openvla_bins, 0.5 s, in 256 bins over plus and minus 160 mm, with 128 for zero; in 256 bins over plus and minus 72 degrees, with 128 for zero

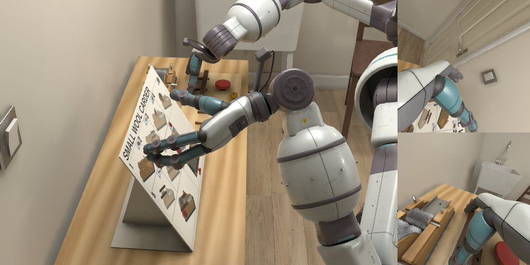R -30 -182 1903, -34 78 53, 1 -56 83, 119, tips 23 -20 147, 30 126 152, 6 146 147. L -64 -19 1064, -92 -8 39, 30 -79 54, 119, tips 21 13 152, 30 -130 154, 6 -130 154. Base. Camera 923, 0 -83 -55

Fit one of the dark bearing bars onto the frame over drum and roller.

116 96 100 129 128 128 255 128 119 125 128 135 126 128 132 128 128 128 128 128 128 128 255 128 128 128 128 128 128 128 128 128 128 128 128
